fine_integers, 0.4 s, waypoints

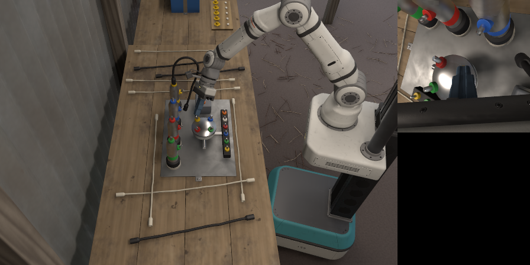R 623 154 953, 15 57 -81, 62 -69 -37, 0. Base. Camera 337 1122 2057, 18 -61 -77, -96 -28 0
62331,15443,95317,-24431,-7994,-4550,0,0,0,0

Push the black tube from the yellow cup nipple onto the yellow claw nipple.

61448,13727,96084,-24427,-8065,-4433,4000,121,0,0
